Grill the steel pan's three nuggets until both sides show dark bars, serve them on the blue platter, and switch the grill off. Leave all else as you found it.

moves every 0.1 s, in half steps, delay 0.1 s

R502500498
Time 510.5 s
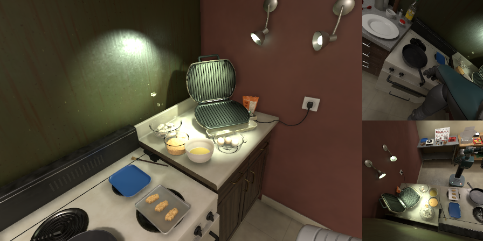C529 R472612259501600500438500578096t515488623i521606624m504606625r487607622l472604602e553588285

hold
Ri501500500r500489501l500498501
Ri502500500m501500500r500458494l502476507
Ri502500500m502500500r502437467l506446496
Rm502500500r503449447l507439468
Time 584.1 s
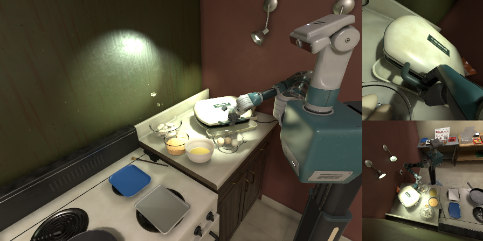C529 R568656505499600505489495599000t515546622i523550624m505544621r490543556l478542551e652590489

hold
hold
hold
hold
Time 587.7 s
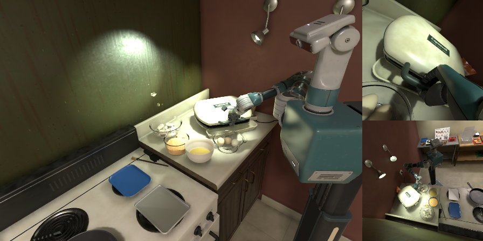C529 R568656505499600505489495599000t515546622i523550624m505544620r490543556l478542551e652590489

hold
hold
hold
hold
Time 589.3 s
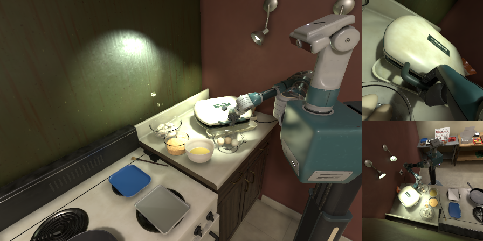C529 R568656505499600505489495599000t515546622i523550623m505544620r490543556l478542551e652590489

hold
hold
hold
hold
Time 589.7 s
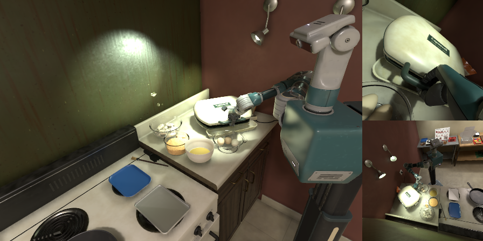C529 R568656505499600505489495599000t515546622i523550623m505544620r490543556l478542551e652590489

hold
hold
hold
hold
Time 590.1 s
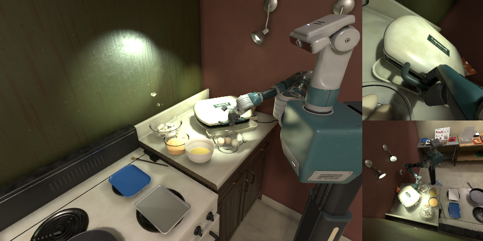C529 R568656505499600505489495599000t515546622i523550623m505544620r490543556l478542551e652590489

hold
hold
hold
hold
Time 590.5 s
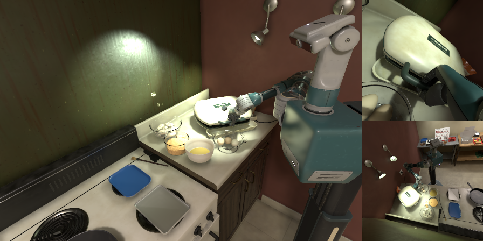C529 R568656505499600505489495599000t515546622i523550623m505544620r490543556l478542551e652590489

hold
hold
hold
hold
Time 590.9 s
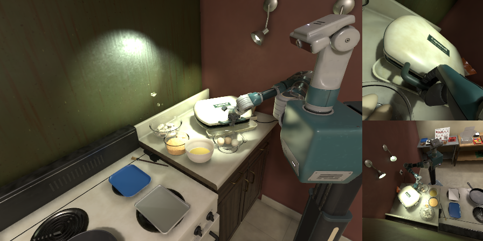C529 R568656505499600505489495599000t515546622i523550623m505544620r490543556l478542551e652590489

hold
hold
hold
hold
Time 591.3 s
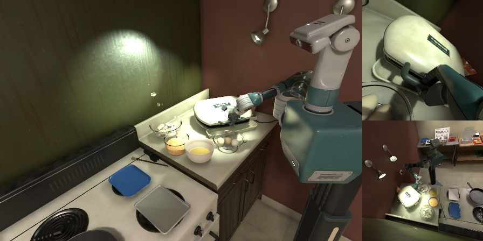C529 R568656505499600505489495599000t515546622i523550623m505544620r490543556l478542551e652590489

hold
hold
hold
hold
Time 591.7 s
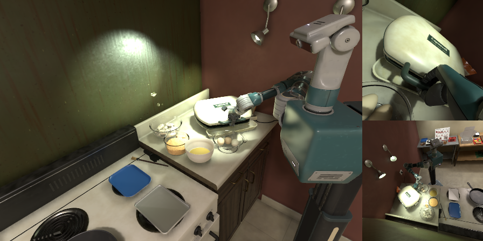C529 R568656505499600505489495599000t515546622i523550623m505544620r490543556l478542551e652590489

hold
hold
hold
hold
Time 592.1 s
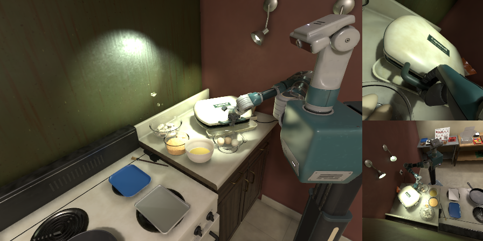C529 R568656505499600505489495599000t515546622i523550623m505544620r490543556l478542551e652590489

hold
hold
hold
hold
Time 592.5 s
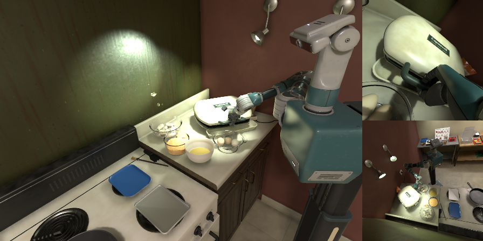C529 R568656505499600505489495599000t515546622i523550623m505544620r490543556l478542551e652590489

hold
hold
hold
hold
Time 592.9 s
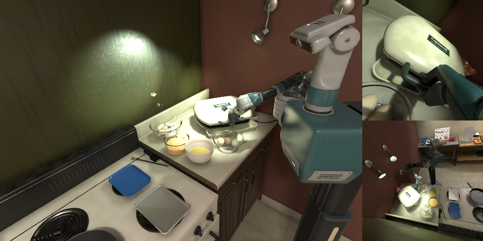C529 R568656505499600505489495599000t515546622i523550623m505544620r490543556l478542551e652590489

hold
hold
hold
hold
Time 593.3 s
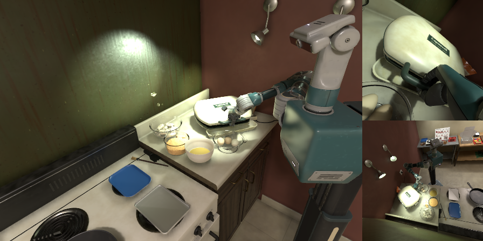C529 R568656505499600505489495599000t515546622i523550623m505544620r490543556l478542551e652590489

hold
hold
hold
hold
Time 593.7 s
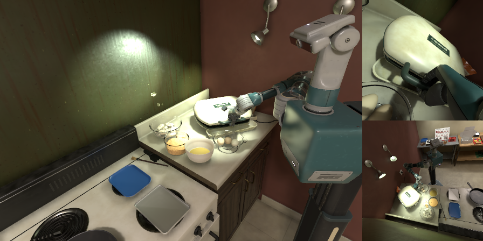C529 R568656505499600505489495599000t515546622i523550623m505544620r490543556l478542551e652590489

hold
hold
hold
hold
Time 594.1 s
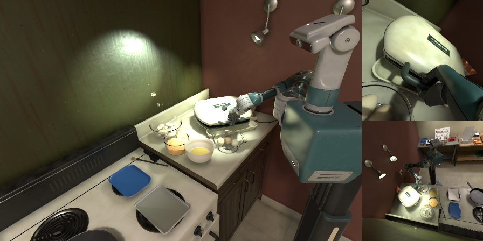C529 R568656505499600505489495599000t515546622i523550623m505544620r490543556l478542551e652590489

hold
hold
hold
hold
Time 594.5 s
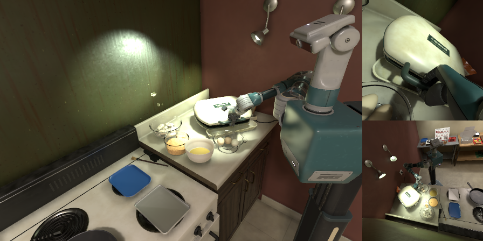C529 R568656505499600505489495599000t515546622i523550623m505544620r490543556l478542551e652590489

hold
hold
hold
hold
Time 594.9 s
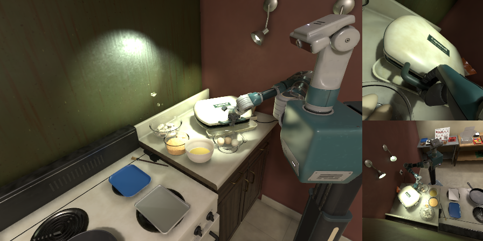C529 R568656505499600505489495599000t515546622i523550623m505544620r490543556l478542551e652590489

hold
hold
hold
hold
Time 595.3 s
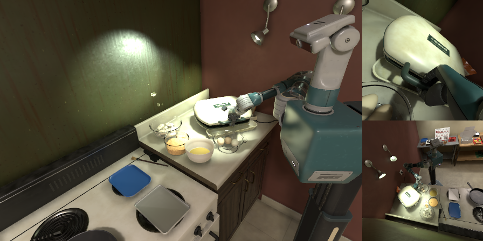C529 R568656505499600505489495599000t515546622i523550623m505544620r490543556l478542551e652590489

Ri494476485
hold
hold
hold
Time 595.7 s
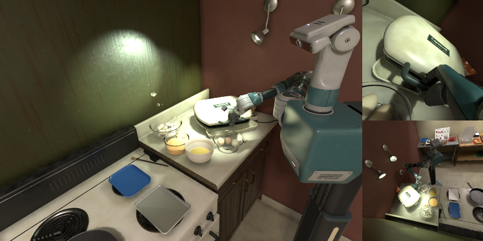C529 R568656505499600505489495599000t515546622i523550623m505544620r490543556l478542551e652590489

hold
hold
hold
hold
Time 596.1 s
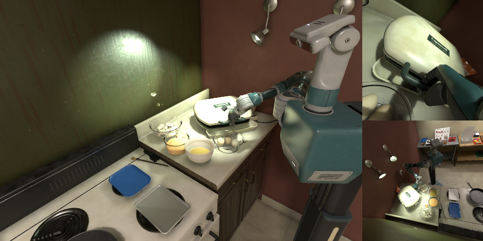C529 R568656505499600505489495599000t515546622i523550623m505544620r490543556l478542551e652590489

hold
hold
hold
hold
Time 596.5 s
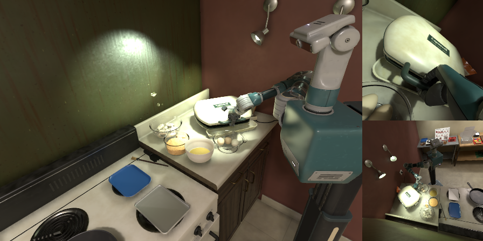C529 R568656505499600505489495599000t515546622i523550623m505544620r490543556l478542551e652590489

hold
hold
hold
hold
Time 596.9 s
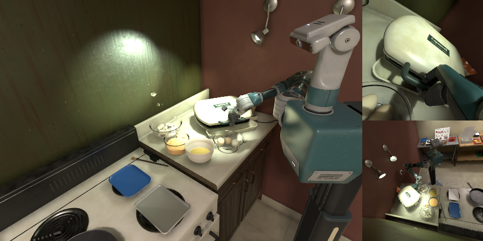C529 R568656505499600505489495599000t515546622i523550623m505544620r490543556l478542551e652590489

hold
hold
hold
hold
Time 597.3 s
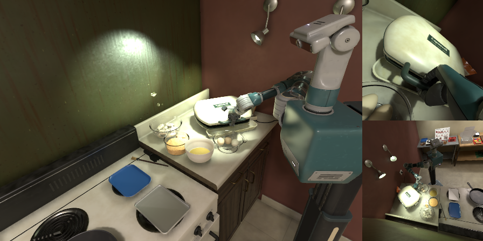C529 R568656505499600505489495599000t515546622i523550623m505544620r490543556l478542551e652590489

hold
hold
hold
hold
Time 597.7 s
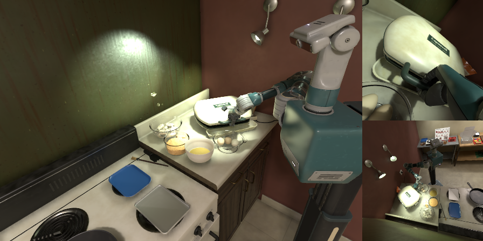C529 R568656505499600505489495599000t515546622i523550623m505544620r490543556l478542551e652590489

hold
hold
hold
hold
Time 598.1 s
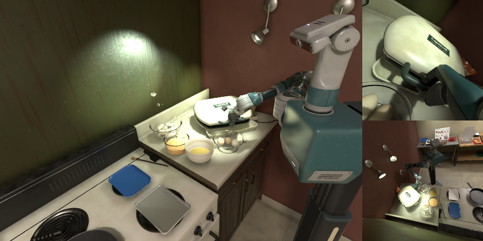C529 R568656505499600505489495599000t515546622i523550623m505544620r490543556l478542551e652590489

hold
hold
hold
hold
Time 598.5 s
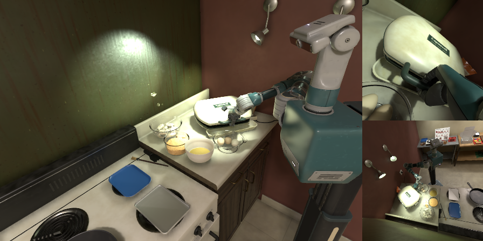C529 R568656505499600505489495599000t515546622i523550623m505544620r490543556l478542551e652590489

hold
hold
hold
hold
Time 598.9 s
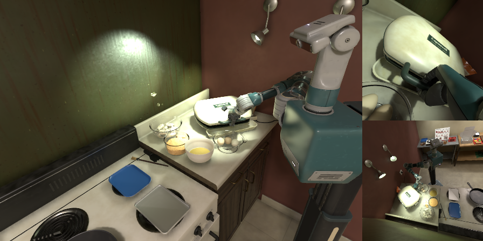C529 R568656505499600505489495599000t515546622i523550623m505544620r490543556l478542551e652590489

hold
hold
hold
hold
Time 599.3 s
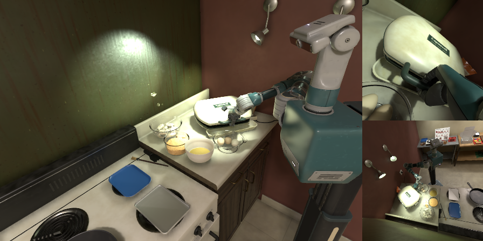C529 R568656505499600505489495599000t515546622i523550623m505544620r490543556l478542551e652590489

hold
hold
hold
hold
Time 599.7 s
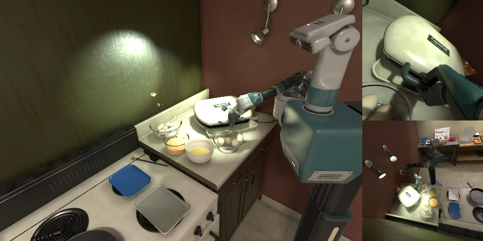C529 R568656505499600505489495599000t515546622i523550623m505544620r490543556l478542551e652590489

hold
hold
hold
hold
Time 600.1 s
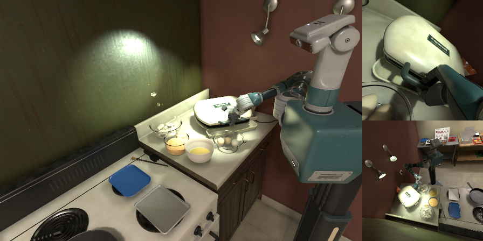C529 R568656505499600505489495599000t515546622i523550623m505544620r490543556l478542551e652590489

hold
hold
hold
hold
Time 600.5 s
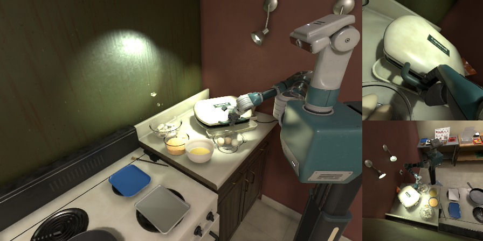C529 R568656505499600505489495599000t515546622i523550623m505544620r490543556l478542551e652590489

hold
hold
hold
hold
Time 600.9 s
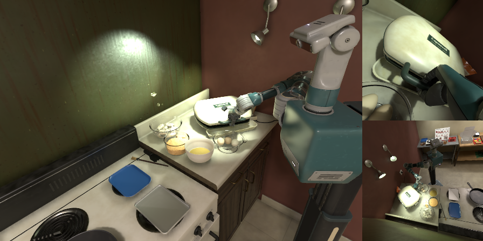C529 R568656505499600505489495599000t515546622i523550623m505544620r490543556l478542551e652590489

hold
hold
hold
hold
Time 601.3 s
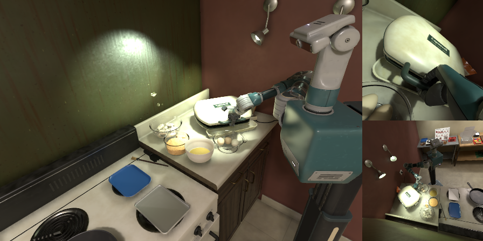C529 R568656505499600505489495599000t515546622i523550623m505544620r490543556l478542551e652590489

hold
hold
hold
hold
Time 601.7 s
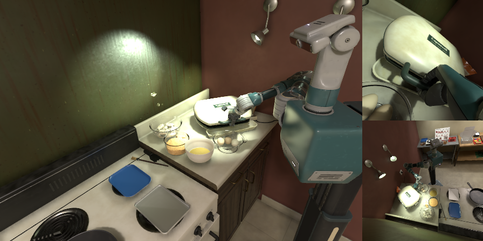C529 R568656505499600505489495599000t515546622i523550623m505544620r490543556l478542551e652590489

hold
hold
hold
hold
